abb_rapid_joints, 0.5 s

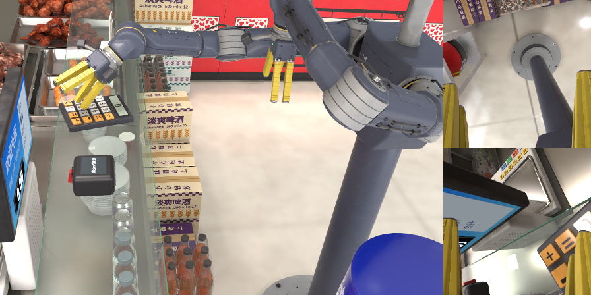R joints 83 4 -55 36 -138 58 -129, 972 -41 96, 73 35 -58, -31 -59 -75, 110. L joints 117 33 -83 117 -102 122 -141, 431 115 215, 0 0 -100, -10 -99 0, 110. Camera 847 1261 868, -20 -79 -58, -98 17 10
T_ROB_R: MoveAbsJ [82.9,4.5,-55.0,36.3,-137.9,57.5,-128.5], vmax, fine, tool0;
T_ROB_R: g_MoveTo 110.1;
T_ROB_L: MoveAbsJ [116.6,32.9,-83.1,116.5,-102.0,121.6,-140.6], vmax, fine, tool0;
T_ROB_L: g_MoveTo 110.1;

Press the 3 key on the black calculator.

T_ROB_R: MoveAbsJ [81.7,4.5,-55.2,36.4,-138.2,56.0,-127.8], vmax, fine, tool0;
